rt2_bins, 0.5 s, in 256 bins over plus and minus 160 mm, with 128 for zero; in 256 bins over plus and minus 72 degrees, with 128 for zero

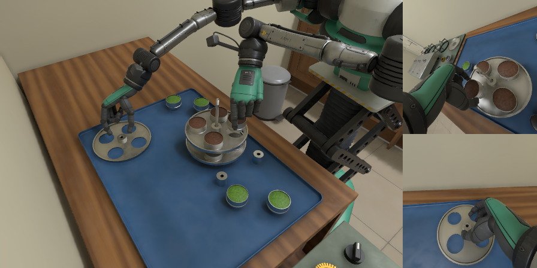R 772 -170 869, 16 46 -87, 94 -34 -1, 27, tips 15 18 124, 15 76 126, 6 44 74, -10 40 66, -21 39 59. L 488 22 948, 0 1 -100, -64 -77 0, 31, tips 15 -15 124, 15 -76 125, 6 -45 63, -10 -42 56, -22 -42 51. Camera 814 461 1410, -32 -64 -69, -89 45 -1

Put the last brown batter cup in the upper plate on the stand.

0 128 128 128 128 128 128 185 128 128 128 128 128 128 128 128 128 128 128 128 128 128 128 128 129 116 128 128 128 215 128 128 128 128 128 128 128 128 128 128 128 128 128 128 128
